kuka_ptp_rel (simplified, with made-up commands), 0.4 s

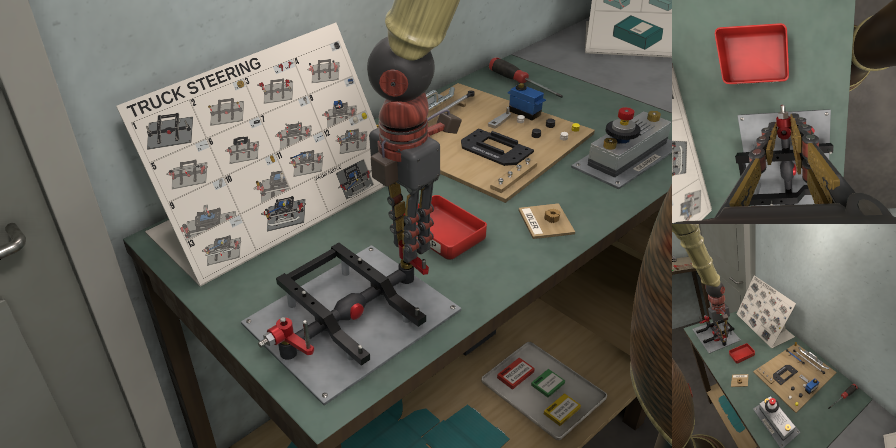R joints -35 23 40 96 -5 21 -54, 441 274 963, 1 -4 -100, -100 -7 0, 22. Torso joints 415. Base. Camera -200 773 1621, 68 -40 -61, -55 -83 -7

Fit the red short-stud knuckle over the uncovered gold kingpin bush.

PTP_REL {A1 0.03, A2 1.09, A3 0.40, A4 -0.69, A5 -0.17, A6 -0.80, A7 0.15}
GRIP(0.0)
